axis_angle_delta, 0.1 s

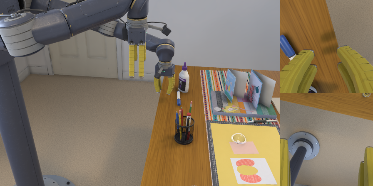R 716 -206 406, 0 0 -100, 15 -99 0, 110. L 744 276 54, 0 0 -100, -99 15 0, 37. Camera 927 -1111 848, -19 84 -50, 98 21 -1

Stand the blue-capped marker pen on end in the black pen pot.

right position: 0.0 0.0 0.0
left position: 0.1 -0.1 0.0; rotation: 0.83 -0.56 0.00 0.5; gripper: 7.7
